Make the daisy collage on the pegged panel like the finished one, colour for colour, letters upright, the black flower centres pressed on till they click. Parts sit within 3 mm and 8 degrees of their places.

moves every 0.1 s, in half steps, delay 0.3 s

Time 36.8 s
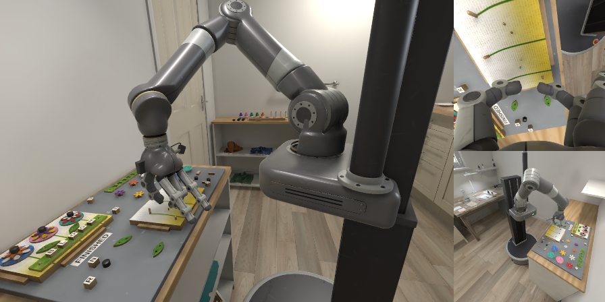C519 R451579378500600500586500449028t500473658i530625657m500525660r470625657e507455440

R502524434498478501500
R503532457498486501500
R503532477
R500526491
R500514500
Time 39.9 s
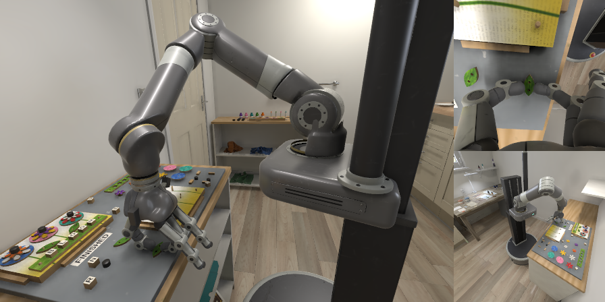C519 R452594353500600500598500481014t500480657i530615665m500517658r470614665e485466425

Rt500504499i500492505r500492505
Ri500492505m500494498r500492504
Rt500505499i500493504r500492504
Rt500505498r500493503
hold
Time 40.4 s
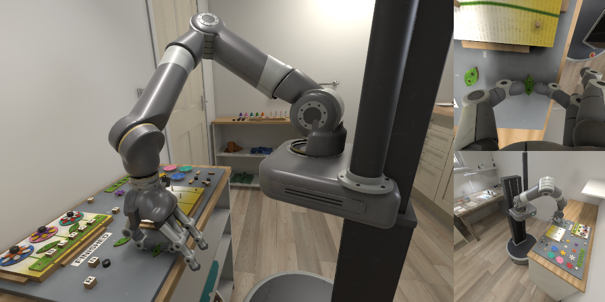C519 R452594353500600500598500481014t500480657i530603672m500517658r470603672e485466425

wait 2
Ri500506497r500506497
hold
Ri500506497r500506497
Ri500506497r500506497
Ri500505497r500506497
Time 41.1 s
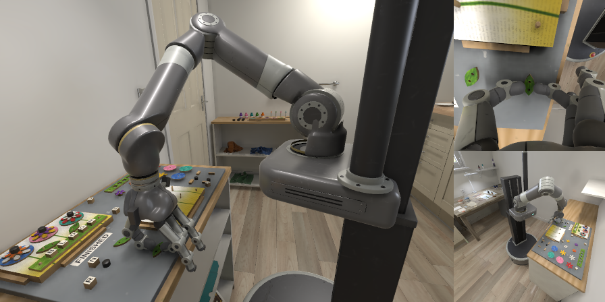C519 R452594353500600500598500481014t500481657i530599675m500517659r470596675e486466426

Ri500505497r500506497
Rr500505497
Ri500502499r500505497
hold
hold
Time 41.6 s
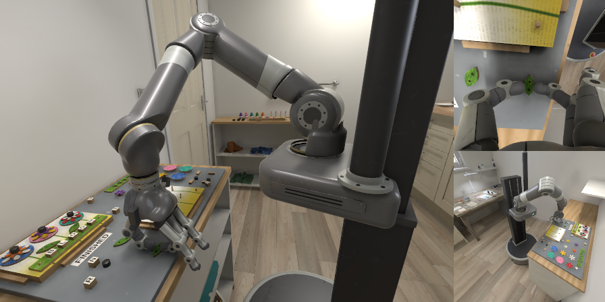C519 R452594353500600500598500481014t500481657i530608670m500517659r470607670e486466426

R502496499
R502490499
R500484500
R500482500
R500480500
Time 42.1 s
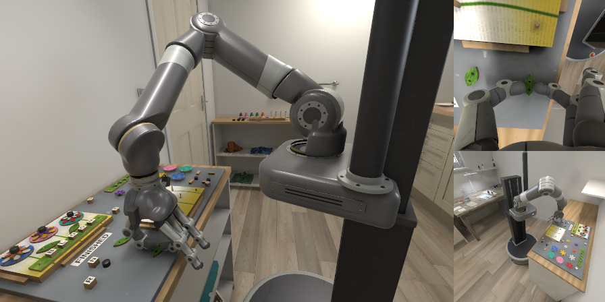C519 R453593353500600500598500481013t500481657i530609670m500518659r470610668e486466426

R500478500
R500478500
R500480500
R500486500
hold
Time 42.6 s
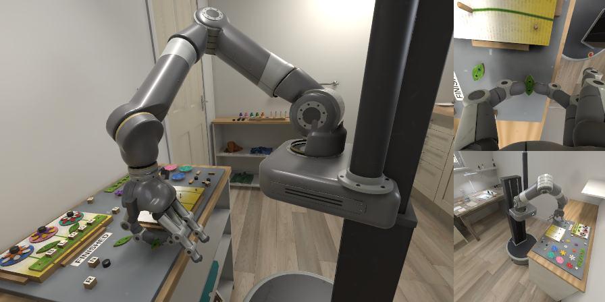C519 R452588353500600500598500481013t500481657i530609670m500518659r470610667e488463426

hold
hold
R500488504
R499474513500502500500
R500468535500510500500
R498472560500520500500e541482539
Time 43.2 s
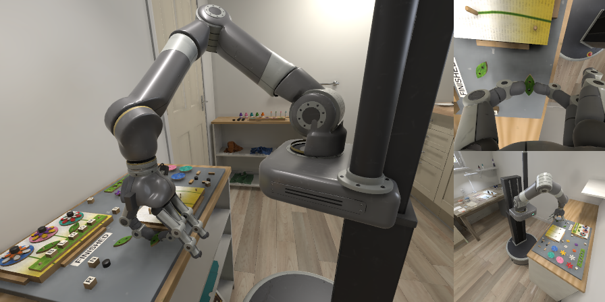C519 R452585353500600500598500481013t500481657i530609670m500518659r470610667e490461426

R495482585500532500500e550484550
R494492603500540500500e555484550
R494500603500540500500
R495508594501538497500
R495520574502528499500
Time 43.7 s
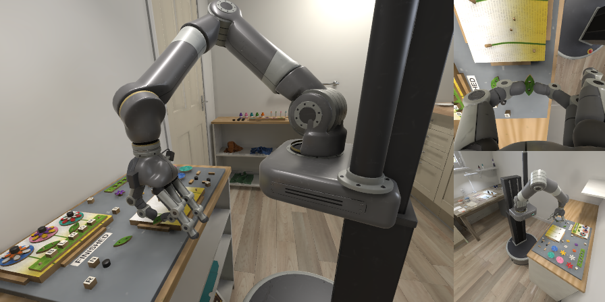C519 R452579365499600500594500466013t500481657i530609670m500518659r470610667e500456434

R497530554500518500500
R500532530500508500500
R499526513
R499514503
R500504500
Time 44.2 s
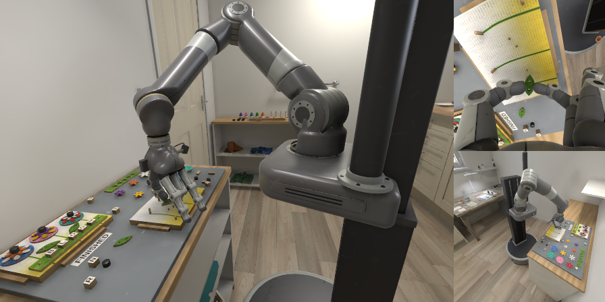C519 R451583389500600499579500439013t500481657i530609670m500518659r470610667e509456444

hold
hold
hold
hold
hold
